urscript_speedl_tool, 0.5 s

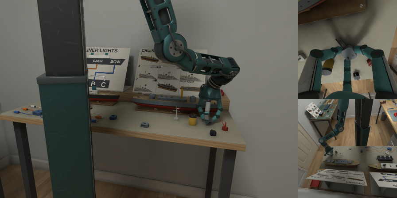R 270 297 798, 1 100 0, 59 0 -81, 33, tips 0 -24 151, 22 13 152, -21 12 152. Base. Camera 322, 1 26 97, 100 -2 0

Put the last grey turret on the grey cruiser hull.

speedl(in_tool([0.018, -0.040, -0.064, -0.11, 0.35, -0.94]), a=5)
rq_move(224)
set_thumb([0.000, -0.003, 0.002])
set_index([0.000, 0.000, 0.000])
set_middle([0.000, 0.000, 0.000])
set_base([0.000, 0.000, 0.000])
